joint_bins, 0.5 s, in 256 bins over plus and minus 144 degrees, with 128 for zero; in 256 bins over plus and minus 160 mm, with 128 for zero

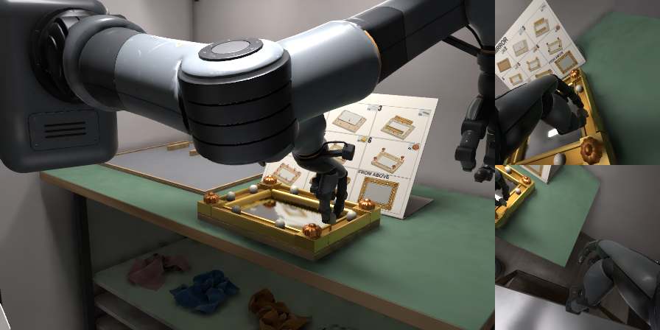R joints 4 82 13 100 84 -96 5, 454 -524 228, -43 -3 -90, 90 8 -43, 28, tips 17 16 108, 27 77 109, 6 44 74, -13 40 66. L joints 77 -2 -84 75 41 -97 118, 514 -200 70, 2 0 -100, -91 -40 -2, 5, tips 17 -31 123, 25 -61 124, 6 -45 64, -14 -43 56. Torso joints 631. Base. Camera -112 -860 393, 53 81 -25, 84 -55 1

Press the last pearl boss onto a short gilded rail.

128 128 128 128 128 128 128 75 128 128 128 128 128 128 128 128 128 128 128 128 128 128 127 128 128 129 128 0 128 128 128 128 128 128 128 128 128 128 128 128 129 128 128 128
